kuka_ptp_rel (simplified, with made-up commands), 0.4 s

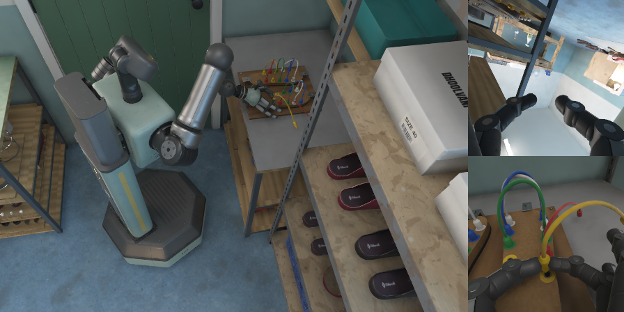R joints 133 -14 -145 115 -79 -16 -27, 613 -186 841, 76 -54 -36, -58 -81 -1, 6, tips 0 -14 130, 23 78 145, 0 10 132, -23 77 145. L joints 35 28 -136 67 -69 41 -126, -82 306 406, -99 -9 -7, 11 -95 -30, 21, tips 0 20 145, 23 -101 130, 0 -19 147, -23 -102 129. Torso joints 481. Base. Camera -277 -879 2089, 37 39 -84, 76 -64 4

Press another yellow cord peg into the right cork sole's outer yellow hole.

R: PTP_REL {A1 -0.53, A2 -0.28, A3 -0.12, A4 0.08, A5 -0.20, A6 -0.26, A7 0.18}
R: GRIP(0.0)
L: GRIP(20.9)
